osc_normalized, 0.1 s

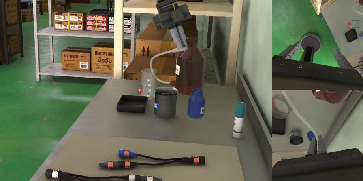R 635 -444 196, 20 -37 -91, 95 -15 27, 7. L 453 -64 352, 0 0 -100, 0 -100 0, 110. Camera -240 -1341 429, 58 76 -30, 80 -60 3

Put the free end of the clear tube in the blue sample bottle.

[-0.034, -0.116, -0.044, -0.013, -0.026, 0.072, 0.92, 0.000, 0.000, 0.000, 0.000, 0.000, 0.000, -1.00]
